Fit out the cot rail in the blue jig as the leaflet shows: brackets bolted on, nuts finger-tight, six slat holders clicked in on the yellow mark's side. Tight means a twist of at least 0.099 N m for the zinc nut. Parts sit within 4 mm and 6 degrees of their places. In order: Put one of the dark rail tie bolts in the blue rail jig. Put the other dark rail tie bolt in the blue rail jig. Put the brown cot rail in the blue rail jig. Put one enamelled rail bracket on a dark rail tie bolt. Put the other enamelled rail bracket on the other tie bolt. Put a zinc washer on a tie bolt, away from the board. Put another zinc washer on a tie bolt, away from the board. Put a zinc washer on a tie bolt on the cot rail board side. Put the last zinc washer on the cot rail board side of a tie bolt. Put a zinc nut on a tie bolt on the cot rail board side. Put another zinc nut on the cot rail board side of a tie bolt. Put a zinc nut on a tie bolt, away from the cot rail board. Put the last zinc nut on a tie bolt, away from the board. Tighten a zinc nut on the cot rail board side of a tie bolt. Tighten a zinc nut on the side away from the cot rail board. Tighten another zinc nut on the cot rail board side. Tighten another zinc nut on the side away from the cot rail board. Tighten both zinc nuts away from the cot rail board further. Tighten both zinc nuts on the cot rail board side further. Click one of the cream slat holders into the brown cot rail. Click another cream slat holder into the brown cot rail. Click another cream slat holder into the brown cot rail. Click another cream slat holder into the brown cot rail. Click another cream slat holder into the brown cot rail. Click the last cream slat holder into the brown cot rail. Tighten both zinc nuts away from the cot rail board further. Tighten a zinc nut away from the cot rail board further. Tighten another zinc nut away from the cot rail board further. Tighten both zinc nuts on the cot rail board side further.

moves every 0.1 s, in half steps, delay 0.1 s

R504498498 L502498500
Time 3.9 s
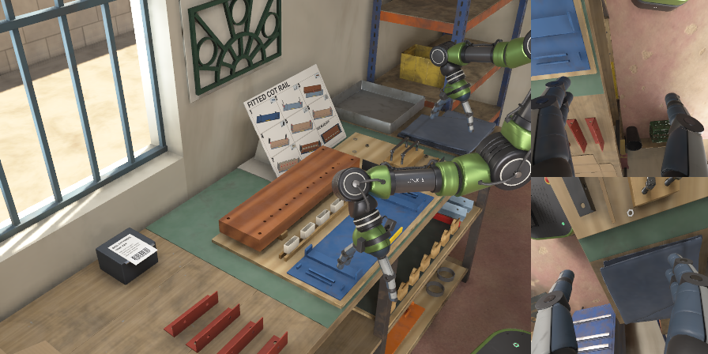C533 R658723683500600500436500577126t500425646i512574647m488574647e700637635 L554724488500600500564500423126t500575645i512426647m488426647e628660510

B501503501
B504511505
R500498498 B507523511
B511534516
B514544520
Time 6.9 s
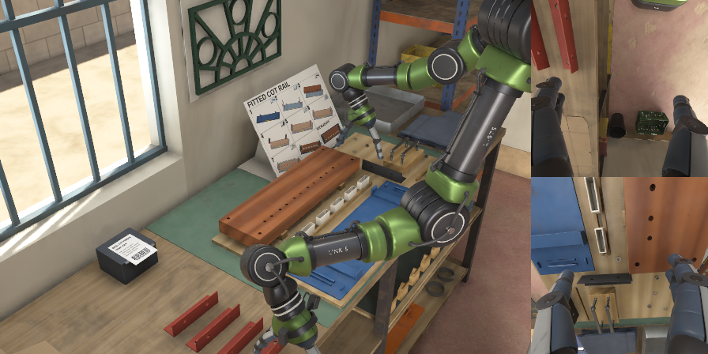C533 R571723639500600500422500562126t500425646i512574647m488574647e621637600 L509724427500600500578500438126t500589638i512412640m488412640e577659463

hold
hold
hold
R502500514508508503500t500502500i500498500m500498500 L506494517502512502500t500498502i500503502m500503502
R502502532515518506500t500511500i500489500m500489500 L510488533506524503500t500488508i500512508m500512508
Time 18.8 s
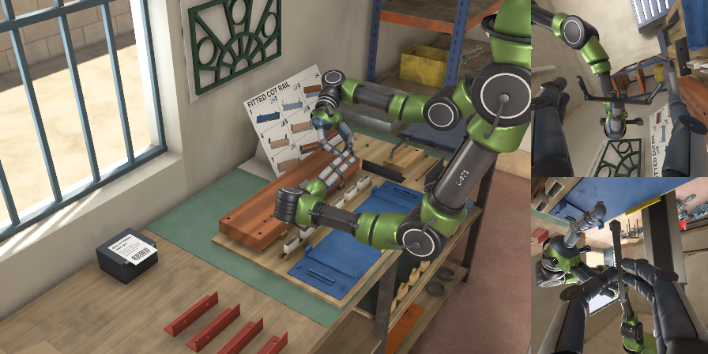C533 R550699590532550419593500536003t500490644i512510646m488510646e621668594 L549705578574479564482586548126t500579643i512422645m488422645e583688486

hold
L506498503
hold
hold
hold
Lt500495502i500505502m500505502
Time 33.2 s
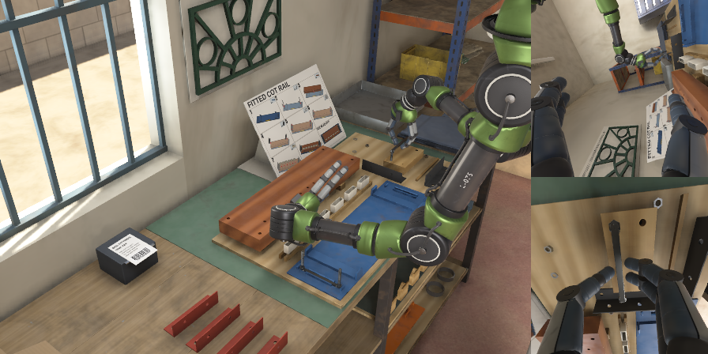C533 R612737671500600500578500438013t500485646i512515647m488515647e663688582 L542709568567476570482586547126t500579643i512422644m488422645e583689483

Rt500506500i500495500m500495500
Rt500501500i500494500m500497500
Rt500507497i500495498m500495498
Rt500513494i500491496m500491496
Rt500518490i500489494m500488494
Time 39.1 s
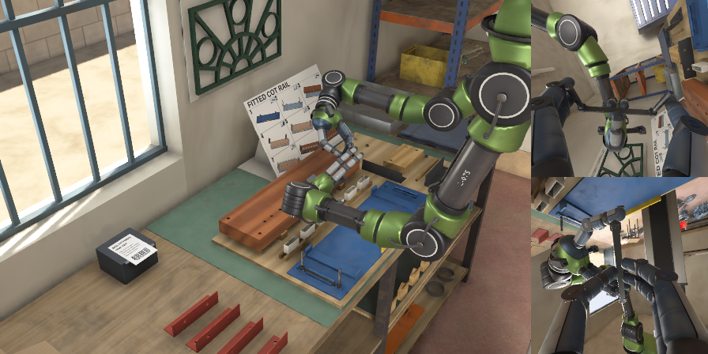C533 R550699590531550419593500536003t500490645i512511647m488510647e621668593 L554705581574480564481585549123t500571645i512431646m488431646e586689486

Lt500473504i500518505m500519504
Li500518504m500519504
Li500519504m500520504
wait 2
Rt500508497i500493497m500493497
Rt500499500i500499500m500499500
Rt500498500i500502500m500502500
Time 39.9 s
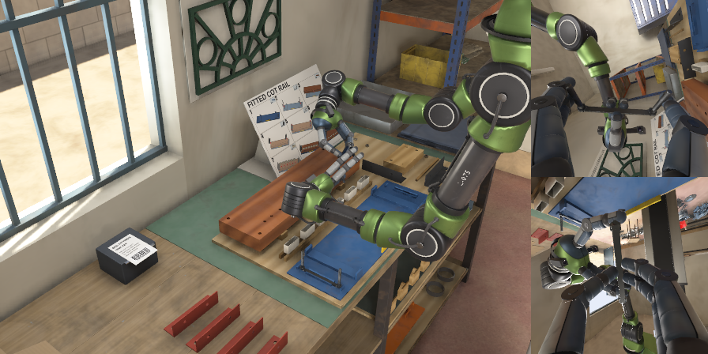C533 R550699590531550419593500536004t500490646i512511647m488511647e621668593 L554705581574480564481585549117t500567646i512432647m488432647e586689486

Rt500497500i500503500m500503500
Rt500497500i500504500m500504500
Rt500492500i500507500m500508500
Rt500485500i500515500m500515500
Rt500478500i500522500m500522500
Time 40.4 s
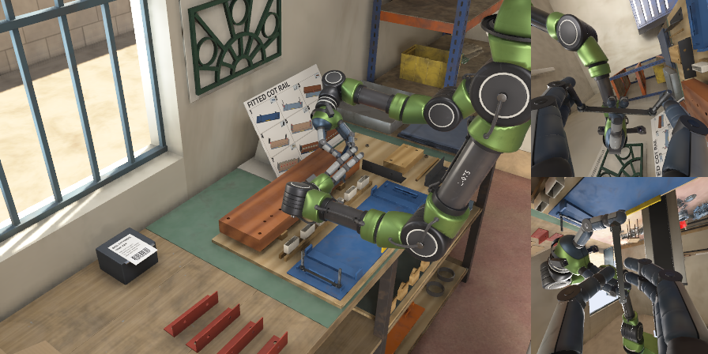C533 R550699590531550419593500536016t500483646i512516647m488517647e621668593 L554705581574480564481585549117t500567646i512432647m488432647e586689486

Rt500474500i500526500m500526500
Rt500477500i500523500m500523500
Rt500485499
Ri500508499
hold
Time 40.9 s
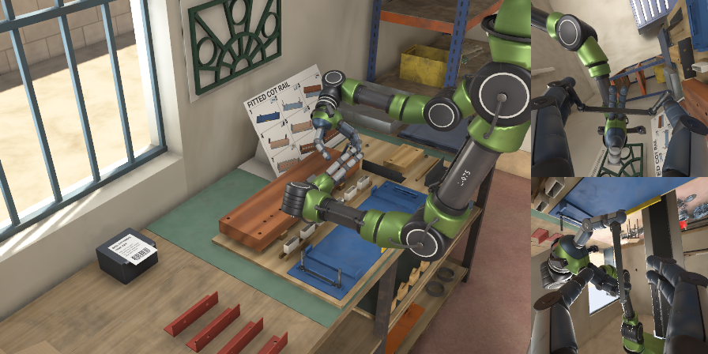C533 R550699590531550419593500536076t500453646i512546647m488546647e621668593 L554705581574480564481585549117t500567646i512432647m488432647e586689486

hold
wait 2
R499492510
R491480529
R488476551504504500500
R492484570508508499500
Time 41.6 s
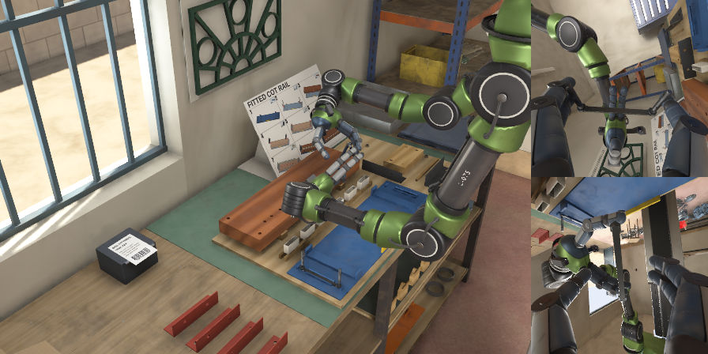C533 R549698592531550419593500536079t500451645i512548646m488548647e620667595 L554705581574480564481585549117t500567646i512432647m488432647e586689486

R505506583514516498500 L508500503494500497500
R519530597523526497500 L517502510485502494500
R530548608529534495500 L532506518471502489500
R537560615533540496500 L543508525458504481500
R541564619535542496500 L555512532444502476500
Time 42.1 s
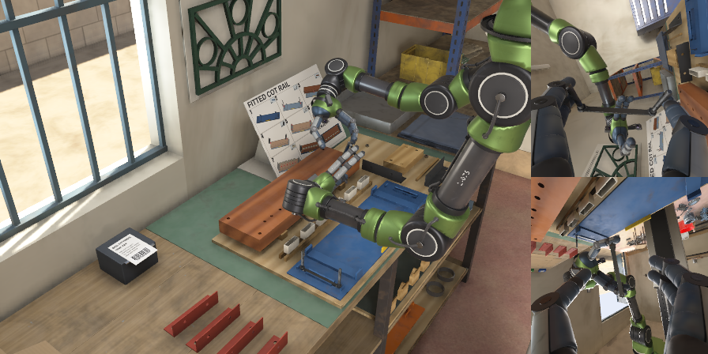C533 R550700610522558422597495523080t500451645i512548646m488548647e622663602 L556705582574482565484589542117t500567646i512432647m488432647e586689486

R541568619533544496500 L564516541433502470500
R539568621532546498500 L571518546425500467500
R539568621530546497500 L573520549421496465500
R539568621528548499500 L575518549422492463500
R539566619526548501500 L575518549422490463500
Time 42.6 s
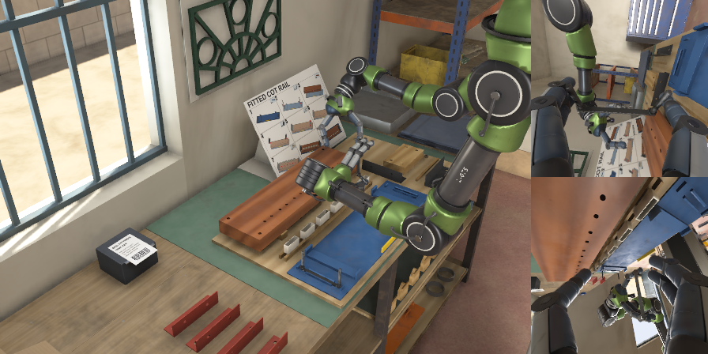C533 R557715636500575434599491489080t500451645i512548646m488548647e632668606 L569709591572498570506600496117t500567646i512432647m488432647e588689490

R539568617526548503500 L575520549424486461500
R538566613524548503500 L577520549424482461500
R533558600520544502500 L577520549426478461500
R527548582516536502500 L577520547426476461500
R520532557512526503500 L575520547428474460500
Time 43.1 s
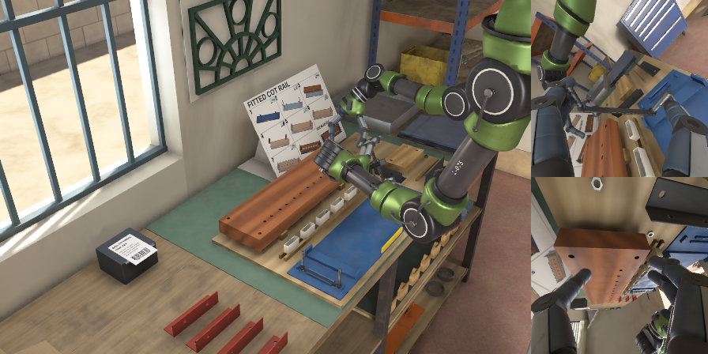C533 R564730662479584451589496455080t500451645i512548646m488548647e640669610 L585714603566519573537577447117t500567646i512432647m488432647e588687498

R509516531 L573518547428472460500
L571518546432470462500
L569518544436468465500
R500498496 L562524539443468467500
L553536532451472472500
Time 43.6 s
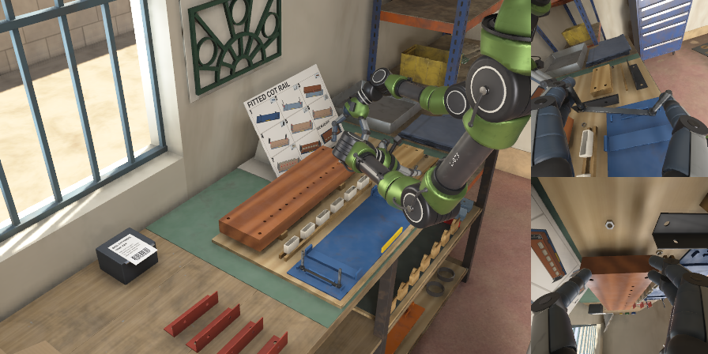C533 R566734670472586458584500445080t500451645i512548646m488548647e641669611 L600719614559538571566529430117t500567646i512432647m488432647e590684507

L540552523464478480500
L525568513477486487500
L514580504489492493500
L504582500
L500568498
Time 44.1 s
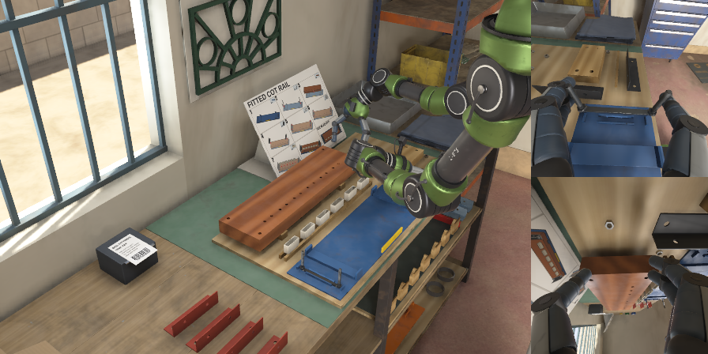C533 R566734670472586458584500445080t500451645i512548646m488548647e641669611 L608731619555548569578500437117t500567646i512432647m488432647e591682513

L500540496
hold
hold
hold
hold
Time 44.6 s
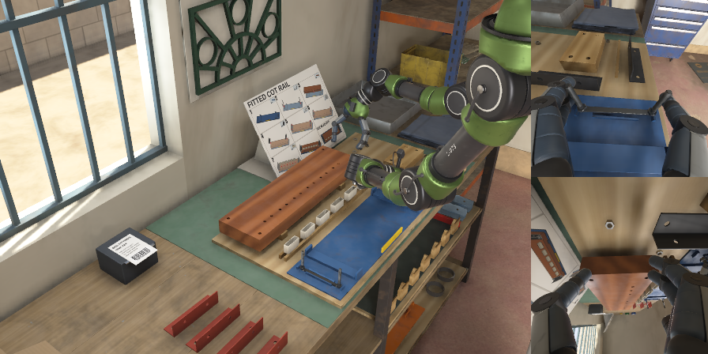C533 R566734670472586458584500445080t500451645i512548646m488548647e641669611 L608740619555547569578500438117t500567646i512432647m488432647e590680516

hold
hold
R498496496 L498498498
hold
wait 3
L500508498504500500500
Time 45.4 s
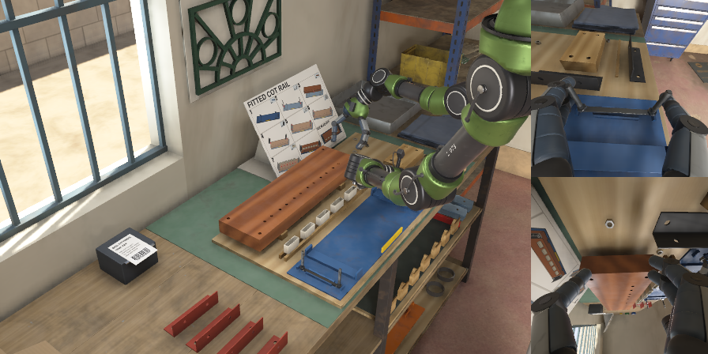C533 R566734670472586458584500445080t500451645i512548646m488548647e641669611 L608740619555548569578500438117t500567646i512432647m488432647e590680516

L500518498508502499500
L500524496
L498520496
L500514496
hold
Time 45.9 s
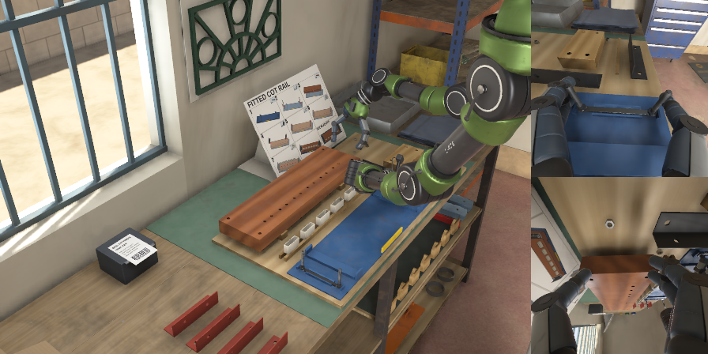C533 R566734670472586458584500445080t500451645i512548646m488548647e641669611 L608744619556545570578502437117t500567646i512432647m488432647e589678519

hold
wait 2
Lt500481503i500513503m500515503
Lt500494501i500504501m500505501
Lt500501500i500499500m500499500
Lt500502500i500498500m500498500
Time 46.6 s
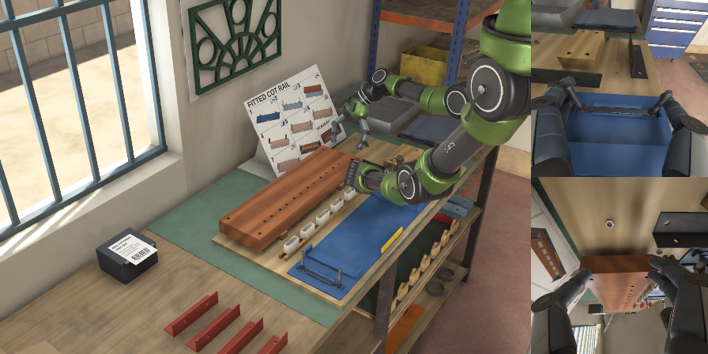C533 R566734670472586458584500445080t500451645i512548646m488548647e641669611 L608744619555545570578502437118t500567646i512432647m488432647e589678519

L500500496t500503501i500497501m500497501
Lt500503501i500497500m500496500
Lt500509498i500492497m500493498
hold
Li500495498
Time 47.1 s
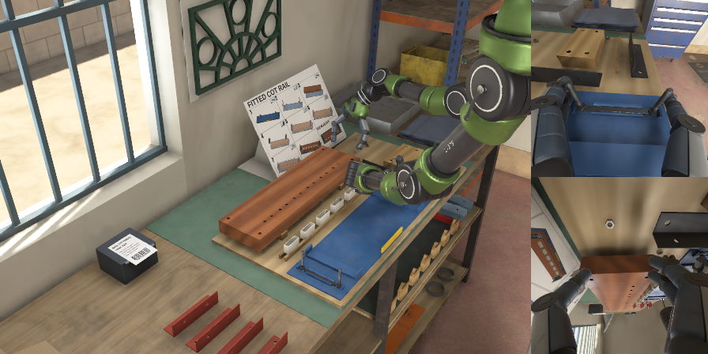C533 R566734670472586458584500445080t500451645i512548646m488548647e641669611 L608745619556545570578502437126t500573646i512426646m488427647e589678519

Lt500502499i500499500
L498496496m500499499
L488486483i500501500
L476474467
L469456456
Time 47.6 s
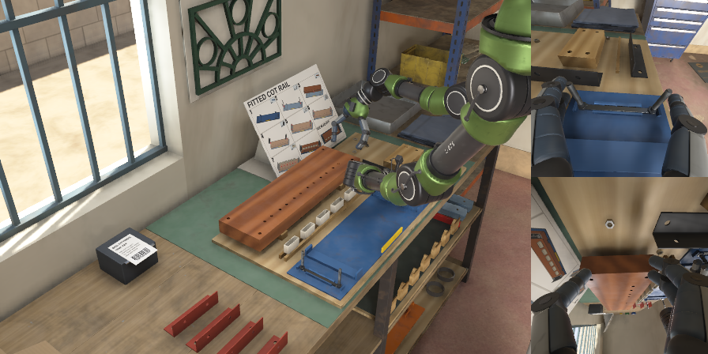C533 R566734670472586458584500445080t500451645i512548646m488548647e641669611 L607744618555545570578502437126t500579644i512422645m488423645e589678518

L472438459
L481420472
L491408487
L498412496
L500426498
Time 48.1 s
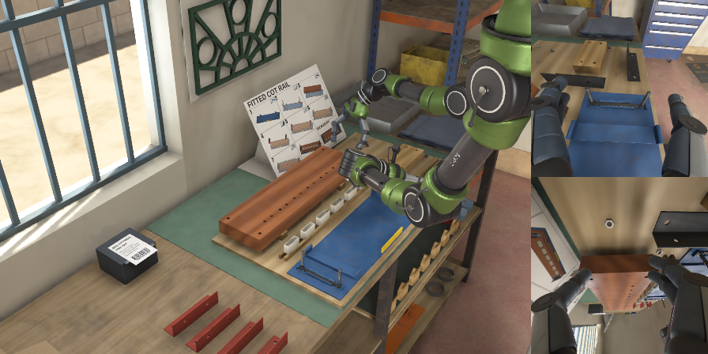C533 R566734669472586458584500445080t500451645i512548646m488548647e641669611 L602729612555545570578502437126t500579644i512422644m488422644e591684507

L502452496
L500476496
hold
hold
hold
L485498490493494493500t500495502i500503502m500503502
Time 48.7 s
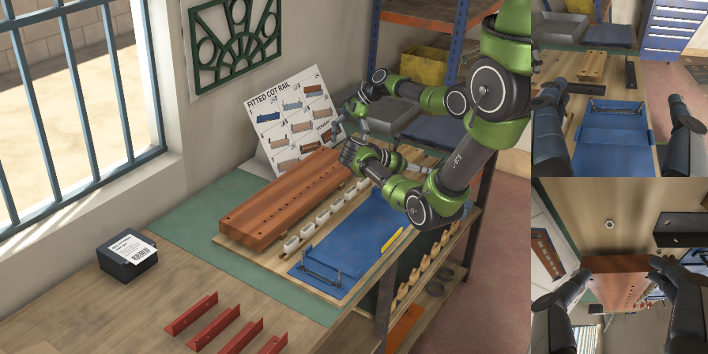C533 R566734670472586458584500445080t500451645i512548646m488548647e641669611 L602721612556545570578502437126t500579644i512422644m488422644e591685505

L466498482485488486500t500487502i500511502m500511502
L441498469474480479500
L422498461465474472500t500488500i500511501m500510501
L403498453456466463500t500489500i500512500m500512500
L387498445448460458500t500489500i500512500m500512500
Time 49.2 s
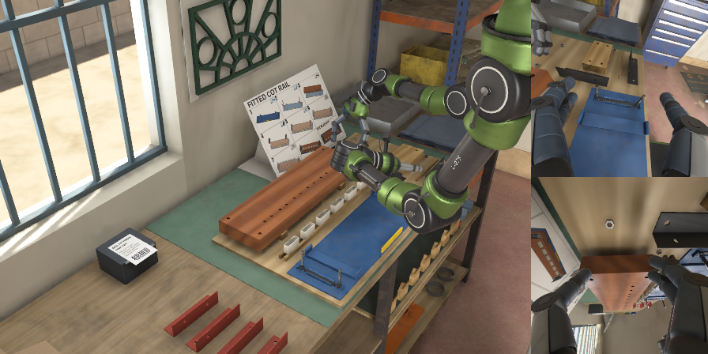C533 R566734670472586458584500445080t500451645i512548646m488548647e641669611 L594721608554548569583486446115t500566646i512434647m488433647e589686503

L376498440443456453500t500488500i500512500m500512500
L370496437441454451500t500490500i500511500m500511500
L367496435441452451500t500494500i500504500m500504500
L365498434441450453500t500498500i500502500m500502500
L365498434441448455500t500496500i500503500m500503500
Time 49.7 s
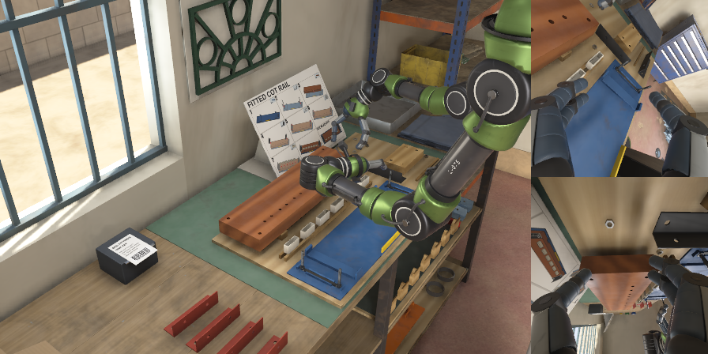C533 R566734670472586458584500445080t500451645i512548646m488548647e641669611 L568721596551558564581443488084t500551646i512450647m488449647e582685498

L367498435441446455500t500487499i500510500m500510500
L367498435442442457500t500497500i500503500m500503500
L367498435442440459500t500502500
L367498435444438461500i500497500
L369496435444438461500
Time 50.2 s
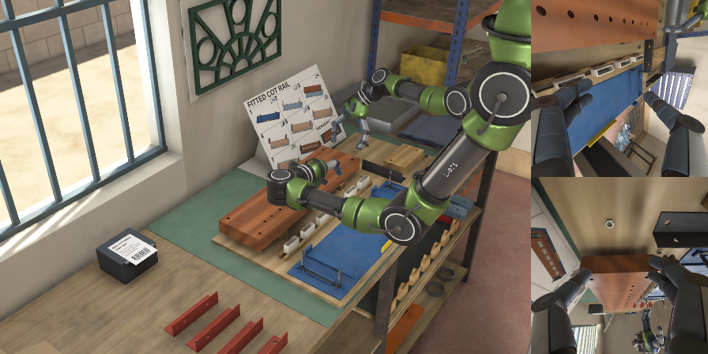C533 R566734670472586458584500445080t500451645i512548646m488548647e641669611 L539722582547568557551427544073t500545646i512454647m488454647e574684493

L369498435446436464500t500502500
L368496437446434464500
L366498437448432466500
L366498437447430468500
L366498437449430470500
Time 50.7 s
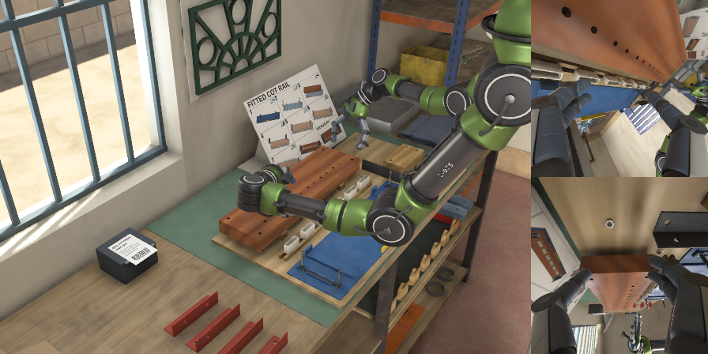C533 R566734669472586458584500445080t500451645i512548646m488548647e641669611 L511721568543576549501446584079t500549646i512453647m488453647e565681490

L368496437449428472500
L370498437451428474500
L376500440454430477500
L389516447460438481500
L408534455465448486500
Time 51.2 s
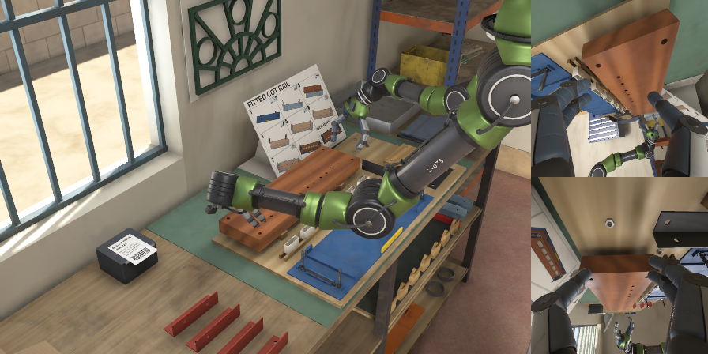C533 R566734669472586458584500445080t500451645i512548646m488548647e641669611 L483722555538583541447483583079t500549646i512453647m488453647e553674489

L441560471477466491500
L472572485486482496500
L493558495
L502530498
hold
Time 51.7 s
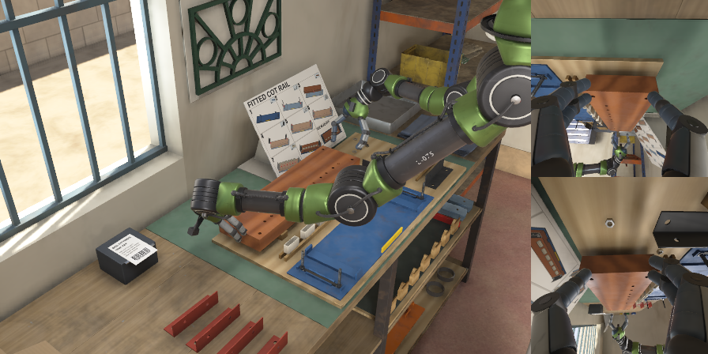C533 R566734669472586458584500445080t500451645i512548646m488548647e641669611 L470733549535586537428500569079t500549646i512453647m488453647e544667491

hold
hold
hold
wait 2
L504498500
hold
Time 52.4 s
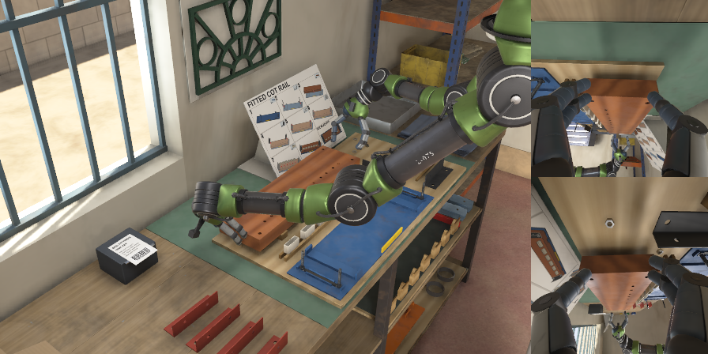C533 R566734669472586458584500445080t500451645i512548646m488548647e641669611 L470734549535587536428500569079t500549646i512453647m488453647e544667491

hold
hold
R499526494502500500500 L506520503
R497550490 L509540505
R490558483 L513554510
R486546478 L515548512
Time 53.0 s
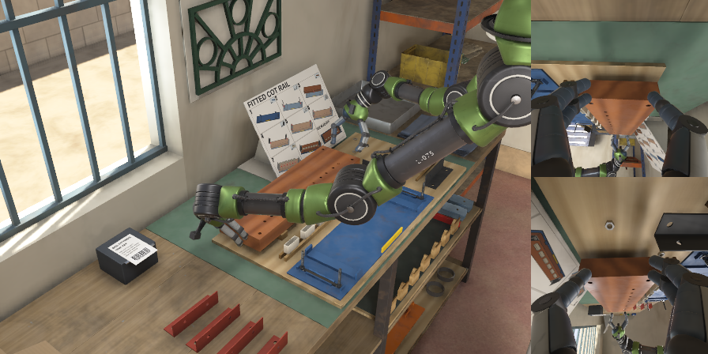C533 R565738669472586458584500445080t500451645i512548646m488548647e641669611 L470737549535587536428500569079t500549646i512453647m488453647e544667491

R485526476 L518534516
R487512476 L520516518
R488502479 L518504518
R488498479 L516498516
L516498516
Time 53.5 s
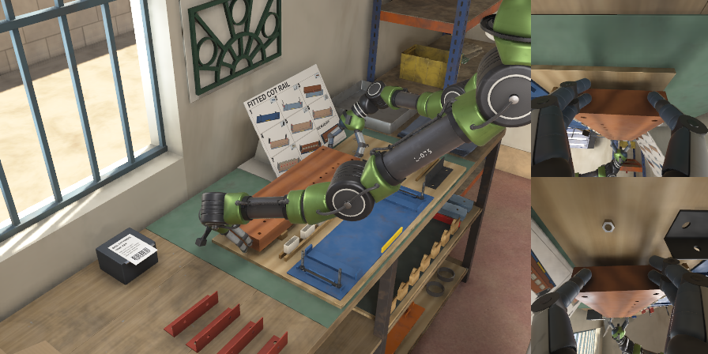C533 R562744665472587459584501445080t500451645i512548646m488548647e639669610 L473744553534587536428500569079t500549646i512453647m488452647e544666493

R490498481 L520498518
Rm500499500 L522498519
Rm500498500
Rt500498500 Lt500502500
hold
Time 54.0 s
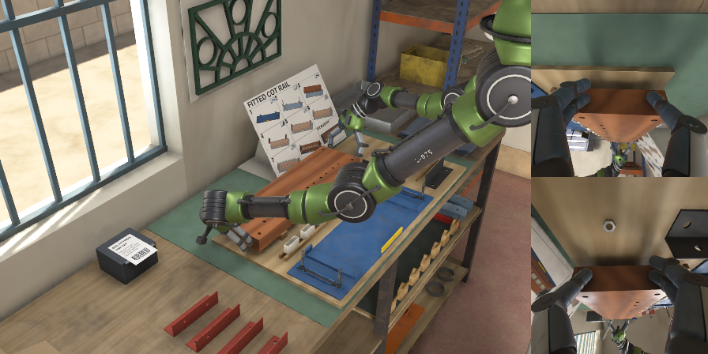C533 R562744665473588460584501445079t500452645i512548646m488550646e639669609 L473744553533588535428500569079t500548645i512453647m488451646e545667493

R490498479t500498501m500497501 Lm500502501
Rt500498501 Lt500503500
R490484479m500497501 L520484516
R490460479t500497500m500496501 L520460516
R493434477t500497500 L522432515m500502501
R497416472 L529416509t500504500m500503501
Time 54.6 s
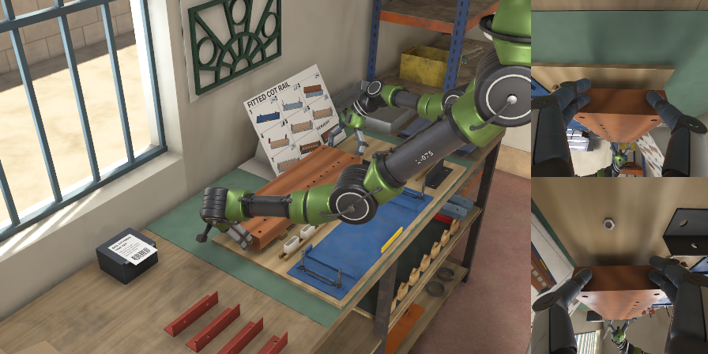C533 R562741666473588460584501445080t500452646i512548646m488549647e640671608 L473741553533588535428500569079t500548646i512453647m488451646e546668493

R513420459 L545420497
R535436442t500497500 L567438479
R555458426 L589460464t500504500
R570478413 L604480451
R579490406 L611490446
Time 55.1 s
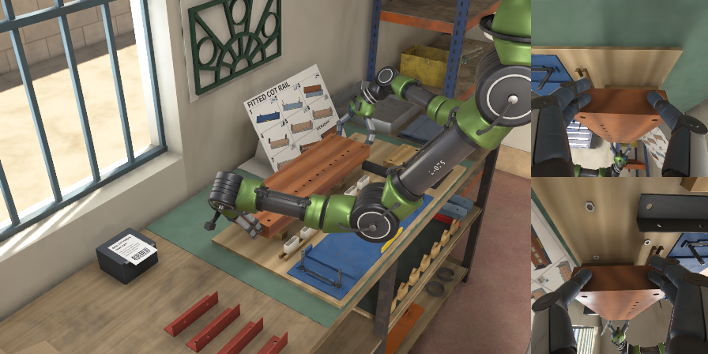C533 R571729659473588461584501445080t500451646i512548646m488548647e647678600 L482729547533588534428500569079t500549646i512453647m488452647e557677488

R583496405 L613496442
R583498403m500496500 L615498443
R581500405 L615500443
R581500405 L615502443
R581500405 L613502442
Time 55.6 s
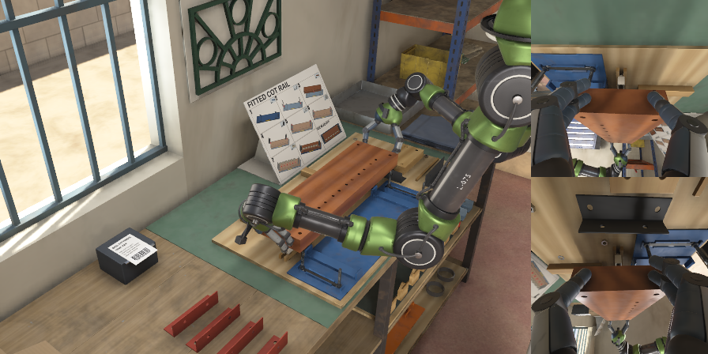C533 R591728644473588461584501445080t500451646i512548646m488548646e661688582 L502729532532588535428499569079t500549646i512453647m488452647e578688479

R579500406 L611502446
R575500410m500496501 L606500450
R564500419t500497499 L595500458t500504499
R550500429 L582500469m500503500
R533500443 L564500483
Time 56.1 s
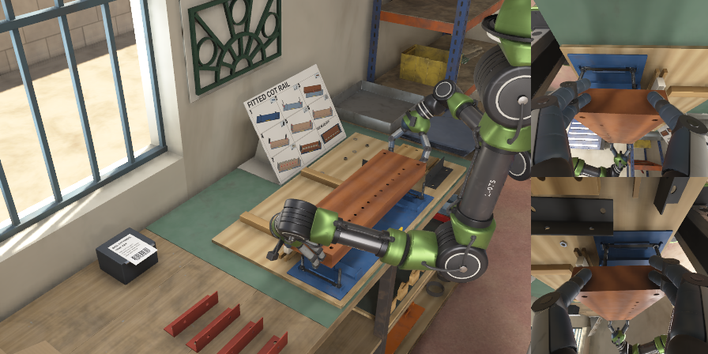C533 R609729630473588461584502445080t500451645i512548646m488549646e671692565 L520729518532588534428499569079t500549645i512453647m488452647e598692473

R513498457t500497500 L545500497m500503500
hold
Lt500504500
Rm500495501
Lt500504501
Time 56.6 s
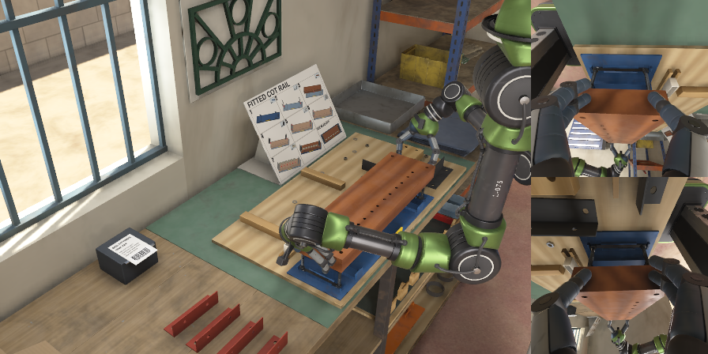C533 R613729627474588461584501446080t500451645i512548646m488549646e673692559 L524730515533588534428500569080t500549645i512453647m488452646e604692472

R489500477
R489508477 L521504514
R489516477494500503500 L522512515m500502501
R489520477 L522518515
R489518477m500495501 L520520516
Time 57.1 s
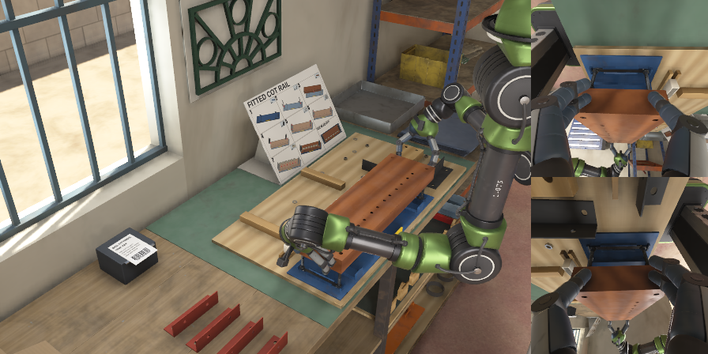C533 R613731627474588460584500446080t500451645i512548646m488548646e673692559 L524731514532588534428500569080t500549646i512453647m488452646e604692472

R489516477494502503500 L520518516
R489516477t500497501 L520516516m500502501
hold
Rm500494501 L520506516
hold
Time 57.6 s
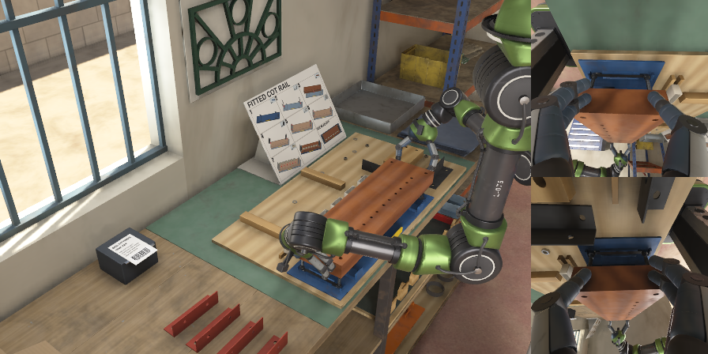C533 R613734627474588460584500445080t500451646i512548646m488548647e674692559 L524734514533588534428500569080t500549646i512453647m488452646e604692472

Rt500497500m500495501
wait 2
R489512477 L522512517t500503499m500501501
R489528477 L522526517
R489540477t500497499 L522538517
R489542477 L520542516
